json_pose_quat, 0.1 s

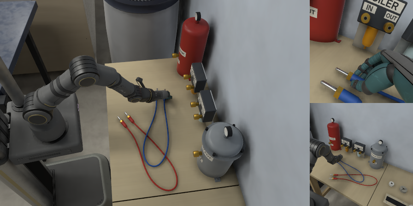R 590 103 15, 30 39 -87, 94 -29 19, 10, tips 14 28 104, 18 50 105, 3 51 105. Base. Camera 325 -666 1130, 16 55 -82, 97 -24 3
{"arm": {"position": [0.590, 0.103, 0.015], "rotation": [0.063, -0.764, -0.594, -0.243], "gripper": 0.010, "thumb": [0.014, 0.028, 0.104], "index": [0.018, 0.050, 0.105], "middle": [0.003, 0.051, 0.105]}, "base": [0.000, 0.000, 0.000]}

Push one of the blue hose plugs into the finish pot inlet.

{"arm": {"position": [0.588, 0.088, 0.042], "rotation": [0.050, -0.795, -0.553, -0.246], "gripper": 0.000, "thumb": [0.014, 0.040, 0.100], "index": [0.017, 0.042, 0.102], "middle": [0.003, 0.045, 0.103]}}
